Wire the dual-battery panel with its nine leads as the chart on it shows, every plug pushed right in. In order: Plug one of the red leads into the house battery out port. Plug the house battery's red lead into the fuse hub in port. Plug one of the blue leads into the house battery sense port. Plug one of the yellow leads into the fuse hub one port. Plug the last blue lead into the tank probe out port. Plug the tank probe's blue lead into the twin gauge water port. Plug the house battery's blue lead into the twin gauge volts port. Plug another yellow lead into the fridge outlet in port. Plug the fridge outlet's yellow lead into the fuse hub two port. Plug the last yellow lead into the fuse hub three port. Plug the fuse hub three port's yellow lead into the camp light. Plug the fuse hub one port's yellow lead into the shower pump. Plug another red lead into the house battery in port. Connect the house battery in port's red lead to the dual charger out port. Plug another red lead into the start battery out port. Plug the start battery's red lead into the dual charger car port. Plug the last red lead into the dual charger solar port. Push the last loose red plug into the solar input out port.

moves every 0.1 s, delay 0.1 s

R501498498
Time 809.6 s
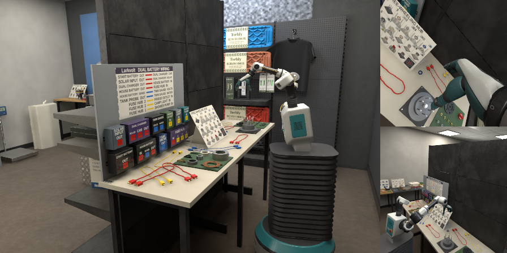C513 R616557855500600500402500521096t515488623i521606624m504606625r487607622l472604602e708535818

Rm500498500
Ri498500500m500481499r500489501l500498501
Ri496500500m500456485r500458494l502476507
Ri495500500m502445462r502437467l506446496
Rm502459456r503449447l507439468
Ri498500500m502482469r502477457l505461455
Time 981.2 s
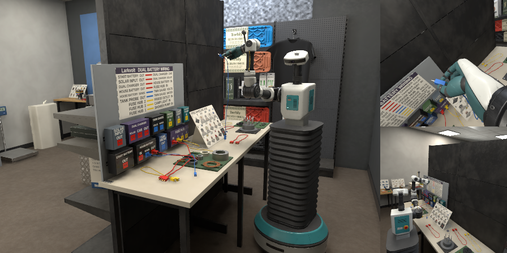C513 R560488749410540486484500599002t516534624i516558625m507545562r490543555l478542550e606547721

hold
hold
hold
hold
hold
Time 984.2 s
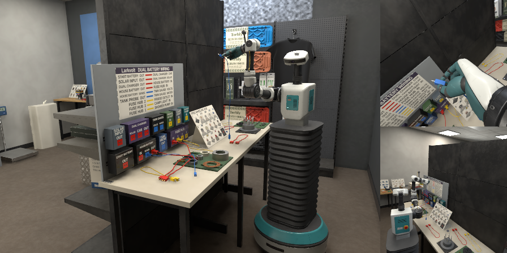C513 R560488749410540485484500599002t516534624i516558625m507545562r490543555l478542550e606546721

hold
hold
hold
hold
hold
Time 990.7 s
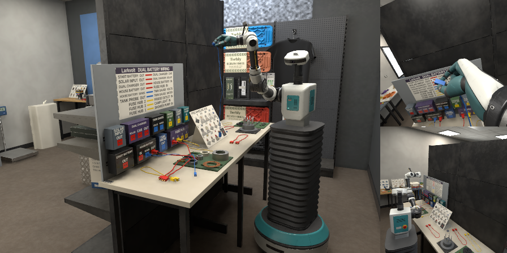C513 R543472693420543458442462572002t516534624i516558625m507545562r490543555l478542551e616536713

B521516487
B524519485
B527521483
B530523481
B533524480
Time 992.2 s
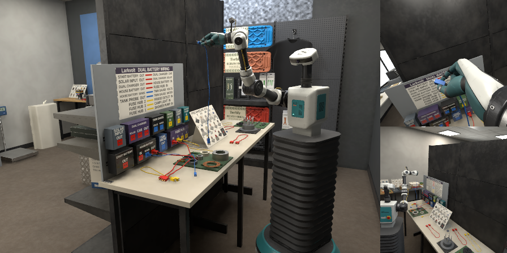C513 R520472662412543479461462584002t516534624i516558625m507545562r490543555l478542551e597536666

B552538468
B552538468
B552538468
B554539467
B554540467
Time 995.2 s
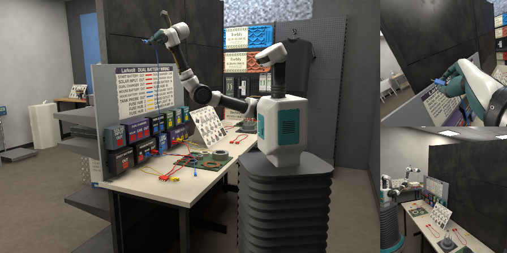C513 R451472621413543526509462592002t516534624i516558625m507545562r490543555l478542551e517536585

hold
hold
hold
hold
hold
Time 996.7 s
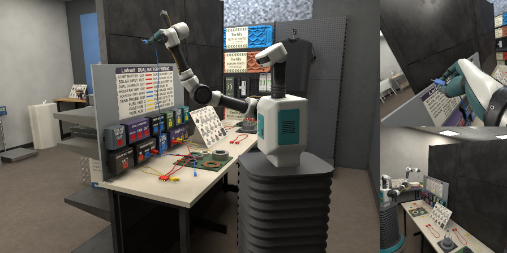C513 R451472622413543526509462592002t516534624i516558625m507545562r490543555l478542551e517536585

hold
hold
hold
hold
hold
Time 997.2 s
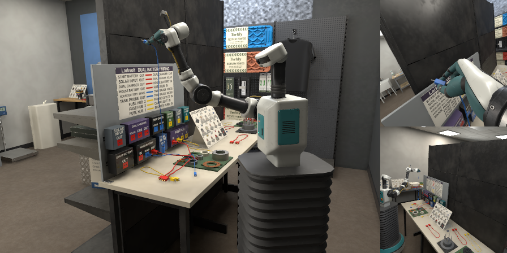C513 R451472622413543526509462592002t516534624i516558625m507545562r490543555l478542551e517536585

hold
hold
hold
hold
hold
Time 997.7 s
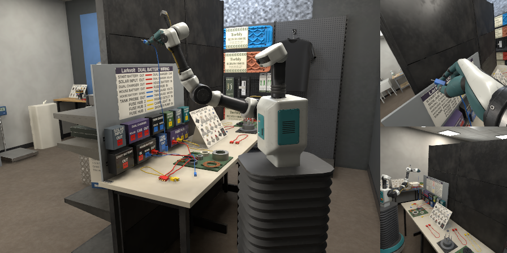C513 R451472622413543526509462592002t516534624i516558625m507545562r490543555l478542551e517536585

hold
hold
hold
hold
hold
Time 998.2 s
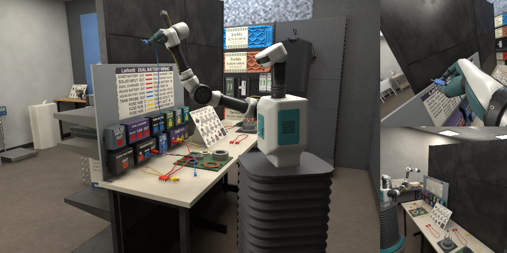C513 R451472622413543526509462592002t516534624i516558625m507545562r490543555l478542551e517536585

hold
hold
hold
hold
hold
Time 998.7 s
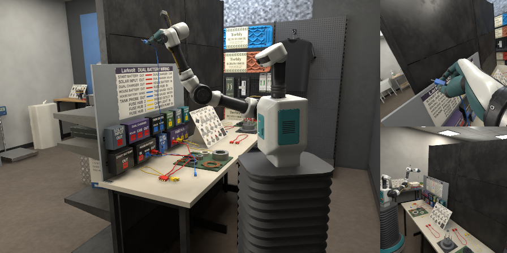C513 R451472622413543526509462592002t516534624i516558625m507545562r490543555l478542551e517536585

R498499496500498500500
R494501493501496500500
R489503489501494500500
R486504487501493500500
R482505484501491499500
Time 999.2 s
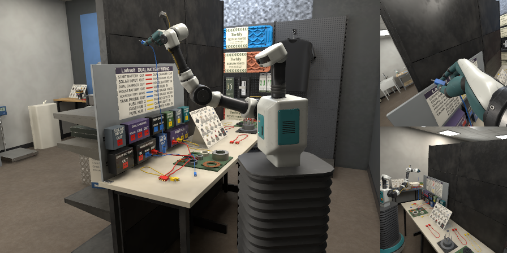C513 R447473619412542521503461592002t516534624i516558625m507545562r490543555l478542551e517537585

R479507481502489499500
R475509477502487500500
R473511474501485501500
R471513473500484501500
R471515473500484501500
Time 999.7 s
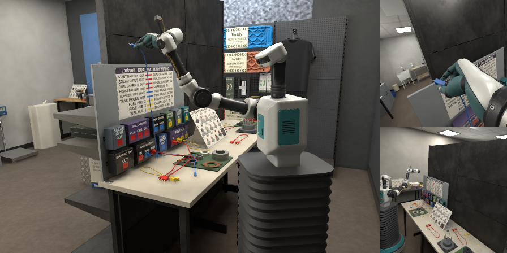C513 R435478608410543504484459590002t516534624i516558625m507545562r490543555l478542551e516540583

R474516476500486500500t500512496i502490496m500500501
R478516479499487501500t500511497i502491497
R481516484498489501500
R485516488497492501500t500510497
R489515493497495500500
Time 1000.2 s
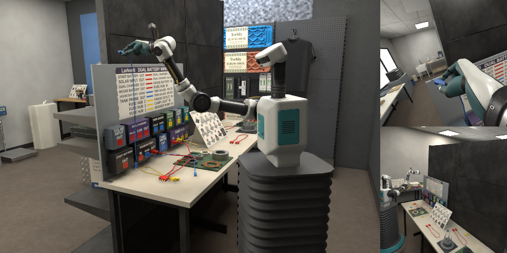C513 R423487597411542483466461585002t516534624i517559625m507545563r490543555l478542551e515546583

R493515497497497499500
R498514502497499499500
R502514505497501498500
R507514509496504497500
R511515513496507495500
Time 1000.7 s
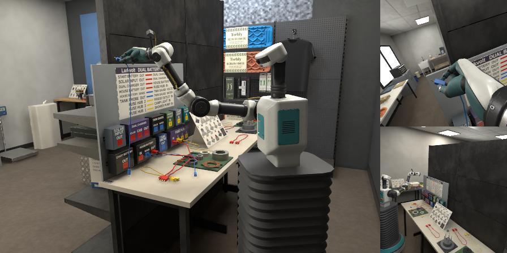C513 R420495598412543479463466586002t516534624i517559625m507545563r490543555l478542551e514551583

R518516519494510495500
R523518524493513495500t502511496i501489496
R530521531491516496500t502514495i502487495
R535525536490520496500t502516494i502484494
R539527538488522498500t502518494i503482493
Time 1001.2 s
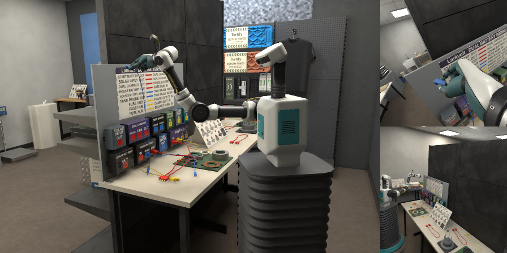C513 R430505611412547491479479596002t516535624i516558625m507545563r490543555l478542551e513558585

R540527538487522500500t502520493i503480492
R540528538487523503500t502522491i504478490
R539530539488523505500
R537532538489523506500
R537533538491523507500
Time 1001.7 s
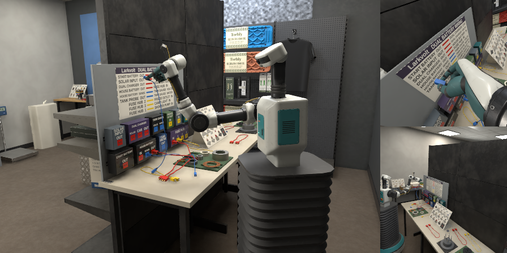C513 R448520631412545514516500599001t516535624i516558625m507545563r490543555l478542551e513571590

R536535536493522505500
R534538534495521503500
R531542532497519501500
R527545531498517500500
R517549529499513497500
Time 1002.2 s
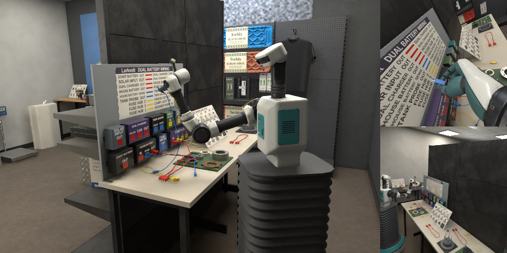C513 R464539649418541539548511587001t516535624i516558625m507545563r490543555l478542551e517589600

R507552528500509494500
R499554527500505491500t502518493i503481492
R495553527500503489500t501511497i502488496m500500499
R494553527500501488500t501509497i502491497
R494553527499500488500t501510497i502489497
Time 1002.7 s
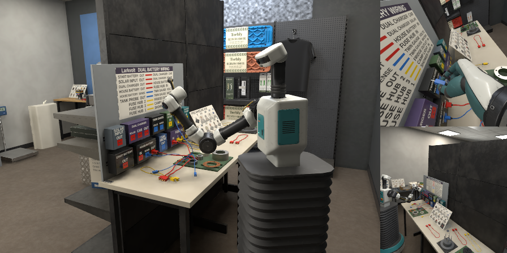C513 R466566664429551549559505581002t516534624i516558625m507545562r490543555l478542551e526606613

R495553527498499489500t501514495i502487495
R496554527498498489500t501516495i502484494
R498554527498498490500t501513496i502487495
R499554526497497491500t502515495i503485494
R500554526496497492500t502518494i503482493
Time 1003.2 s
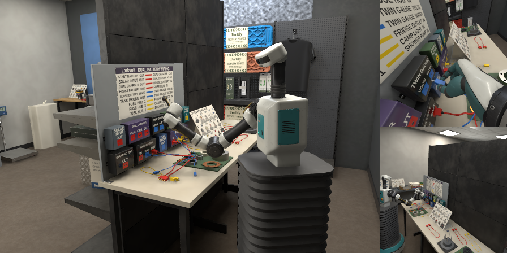C513 R463594678438564545557496582002t516535624i516558625m507545562r490543555l478542551e537615625

R502554526495497492500t502520492i503480491m500500501
R504555526494496493500t503523491i504478490
R505554526493496494500
R506550524493496496500t502522491
R507544521493497497500
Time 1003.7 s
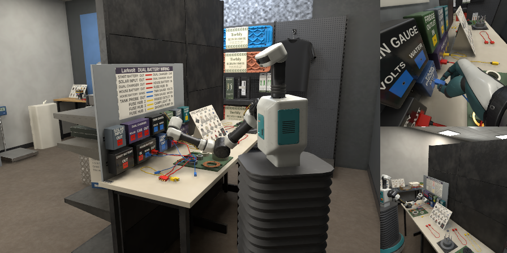C513 R464622691444575535551498586001t516535624i516558625m507545563r490543555l478542551e548620636

R507533515494498499500
R506522510496499499500
R504510504
Rt501515495i503485494
Rt500509498i501491497m500500499
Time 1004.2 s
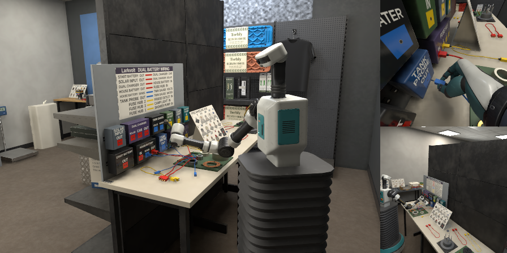C513 R466635697445579528549503587001t516535624i516558625m507545563r490543555l478542551e554621642

R501498499499500500500
hold
Rt501510497m499500500
hold
hold
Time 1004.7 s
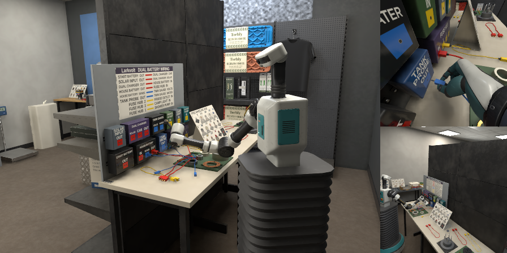C513 R466635697445579528549504587002t516534625i516558625m506545562r490543555l478542551e554621642

hold
R500497499
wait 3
R499498500500498499500
R498498501499497497500
R497498503498496496500
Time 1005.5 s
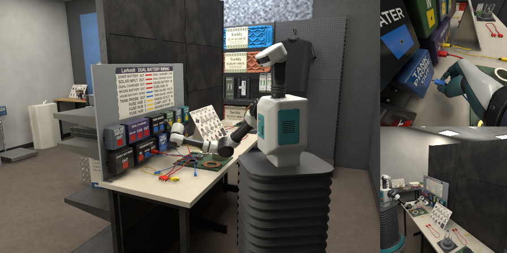C513 R466635697446579527548503587002t516534625i516558625m506545562r490543555l478542551e554621642

R497498503498496496500
R498498502
R499497501
R499497500
R499498500
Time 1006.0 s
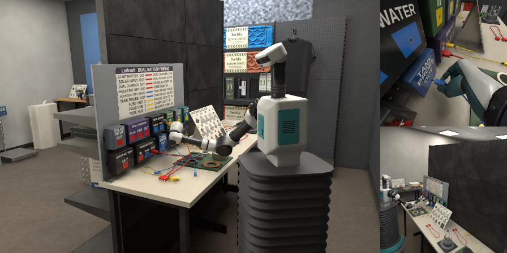C513 R464635698448583523544503590002t516534625i516558625m506545562r490543555l478542551e552619642

R499498500
R499498500
R498498500
R498498500
hold
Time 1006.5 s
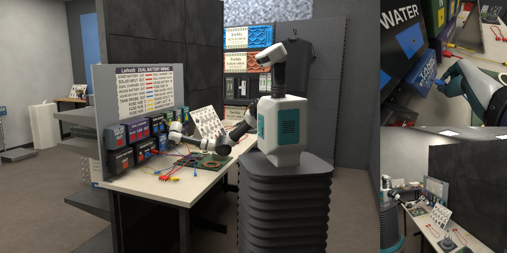C513 R463635699448582523544503590002t516534625i516558625m506545562r490543555l478542551e551618642

Rt501511496i502489496
R500498500t501514495i502487495
Rt502516494i503485494
Rt502518493i503482493
Rt503520493i504480492
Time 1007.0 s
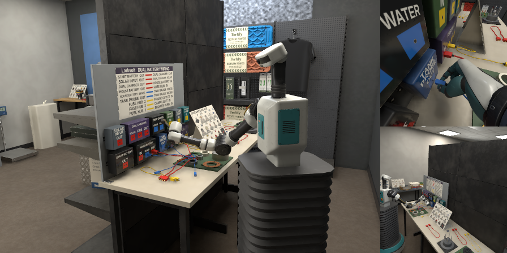C513 R463635699448583523544503590002t516535624i516558625m506545562r490543555l478542551e550618642

R499498499t503527488i505473487m500500501
R498498499501500502500t504528488i505472486
R496499499t503528487i503471485
R496500499
R495499500
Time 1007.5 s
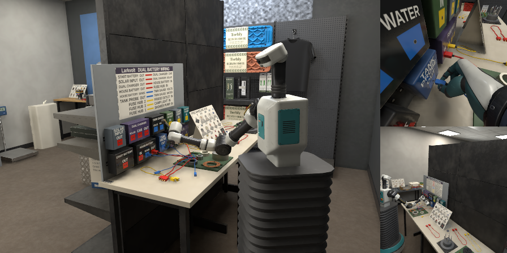C513 R462635699447582524545503589001t515536624i516558625m506545563r490543555l478542551e550618642

R496498501
R496496500
R496495499
R495496498
R494498498500500501500
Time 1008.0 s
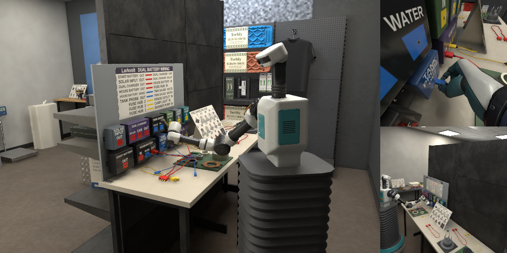C513 R461635699448582524545503589001t515536624i516559625m506545563r490543555l478542551e549617641

R493499498
R493500500
R493499502
R493498503t506527488
hold
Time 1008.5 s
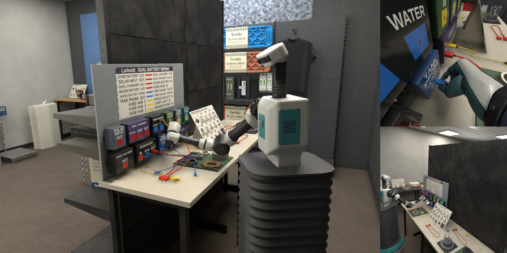C513 R461635699448582524545503589000t514537623i516559625m506545563r490543555l478542551e548617640

R493498500
Rt504528487
hold
hold
R499498499t502514495i503484494
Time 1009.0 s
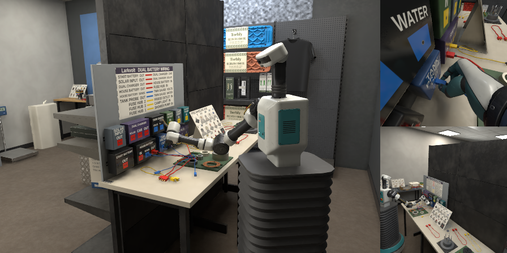C513 R460635700448582524545503589000t514537623i516559625m506545563r490543555l478542551e547617640

R502499499t501500500i500499500
R503499499t500498500i500502500
Rt500496500i500504500
Rt500492500i500507500m500500502r500499502l500499501
Ri499507499m500501504r500498506l501498505
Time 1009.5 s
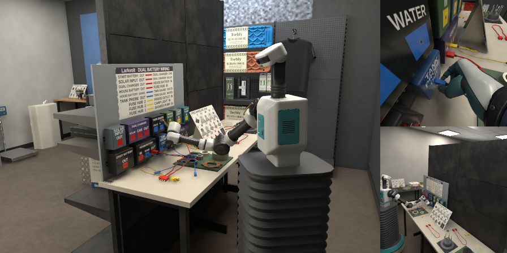C513 R460636700447581523545503589005t515534624i516562625m506545563r490543555l478542551e548617641

Ri499503500m500500505r500499504l500499503
Rm500498508r500497504l501498505
Rm500498505r500499505l500499504
Ri500499500m500499504
Rm500500502r500501503
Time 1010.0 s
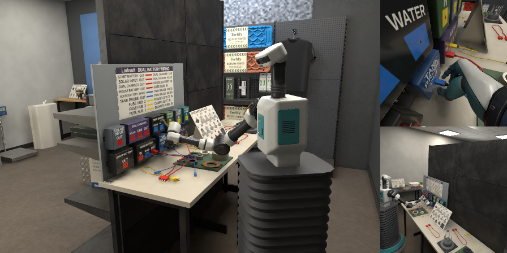C513 R460636700447581523545503589013t515527624i515568625m506543571r490540562l479539557e549617641

R504497498t500497501i500502500m500500502r500500502l501500501
R509495495m500501502
R514491492
R518485490l500500501
R520479490
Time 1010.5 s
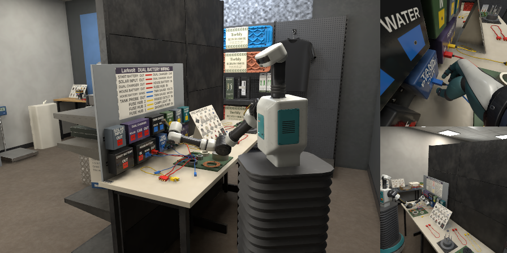C513 R463635698447581524545503589018t514524625i515570626m506544574r490540566l479539559e551619642

R520476490500501499500
R516476487500498499500
R511478482499493499500
R503482474498485499500
R495488466497478498500
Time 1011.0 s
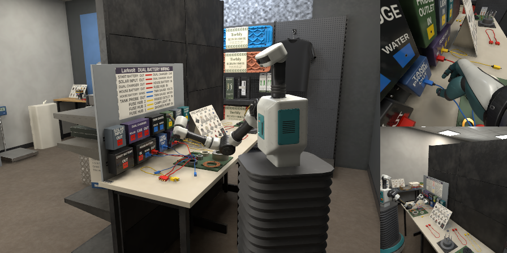C513 R471625693447582522542503591018t514524625i515570626m506544574r490540566l479539560e558620647

R488494461497473498500
R486498459497470499500
R486501457497469499500
R487502456497469500500
R489505454497470500500
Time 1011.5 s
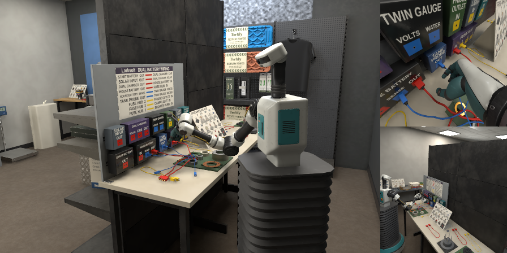C513 R466623674445584494499507600018t514524625i515570626m506544574r490540566l479539560e563621648

R491507453497470501500
R493510451497470502500
R495512450496470503500
R497513452496472504500
R499512457495476504500
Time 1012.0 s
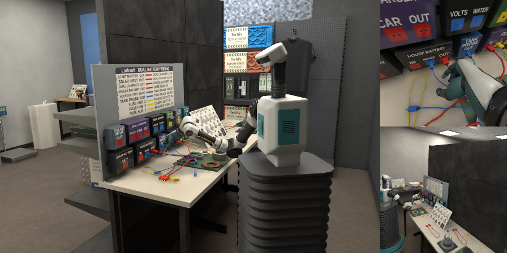C513 R462627650455582464451511586018t514524625i515570626m506544574r490540566l479539560e567625647

R500510464495481504500
R502507473496486503500
R502503483498491502500
R501501492499496501500
R500499497
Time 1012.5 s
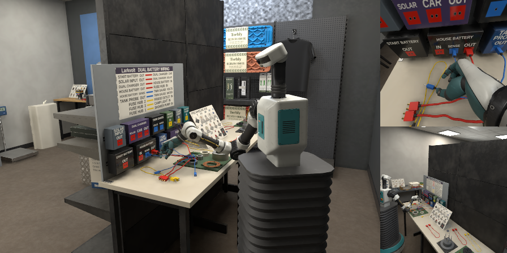C513 R463632633464577447427513567018t514524625i515570626m506544574r490540566l479539560e572627645

hold
hold
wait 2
R496505493
R490512487501501501500
R487517483
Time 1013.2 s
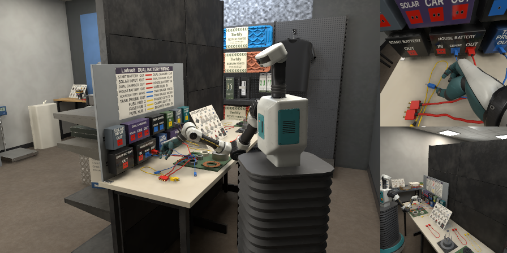C513 R462633632464576446427513567018t514524625i515570626m506544574r490540566l479539560e571628644

R486517483502502501500
R487517483502502500500
R488517484502502500500
R493517489
R498517495
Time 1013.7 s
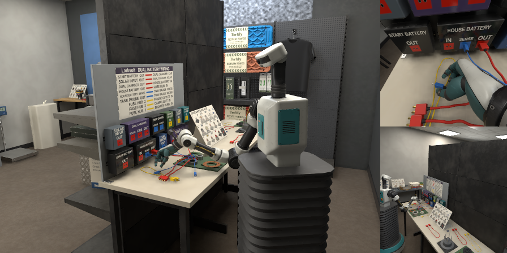C513 R455642625463577449428511569018t514524625i515570626m506544574r490540566l479539560e566634626

R501514499
R501511500
R501508499
R501505499
hold
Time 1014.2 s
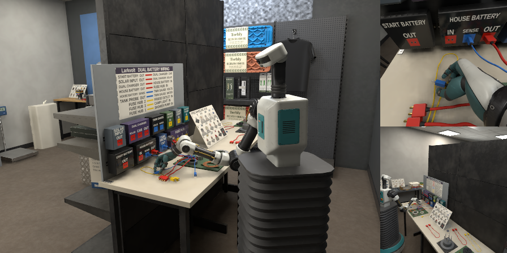C513 R455649624462578449429510569018t514524625i515570626m506544574r490540566l479539560e567635623

hold
R501499499
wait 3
R501498499501500500500t501507500i500495500
hold
Rt500507500i500494500
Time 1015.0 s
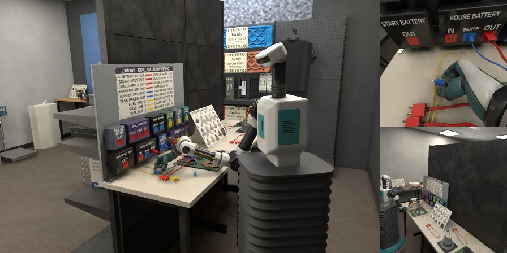C513 R455650624462578450429510569016t515525625i515569626m506544574r490540566l479539560e568636623

Rt500506500i500494500
Rt500506500i501494500
Rt500506500i501494500
Rt500502499i500498499
Rt501510496i501490496m500500499r500500499l500500499
